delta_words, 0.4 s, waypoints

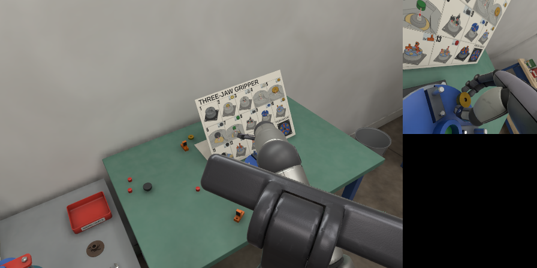R 210 758 781, 0 100 0, 54 0 84, 26, tips 14 21 104, 22 57 105, 6 61 105, -8 36 47. Base. Camera 1721, -3 64 77, 100 5 0

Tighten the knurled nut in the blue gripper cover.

R near 2 ccw 24 open 1t500500500i500500500m500499500r500500500 B500500500
